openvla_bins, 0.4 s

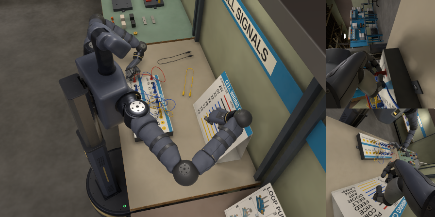R 244 82 1326, 14 41 90, -82 -47 34, 13, tips 18 27 107, 18 67 107, 7 43 74, -10 40 66, -22 39 60. L -179 -176 1810, 30 95 5, 89 -30 35, 0, tips 16 -36 105, 18 -57 109, 7 -45 63, -10 -43 56, -22 -42 50. Base. Camera 1385, 1 -61 -79

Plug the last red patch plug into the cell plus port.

128 128 128 128 128 128 35 128 128 128 128 128 128 128 128 128 128 128 128 128 128 128 128 128 129 129 142 117 0 127 127 128 128 128 128 128 128 128 128 128 128 128 128 128 128 128 128
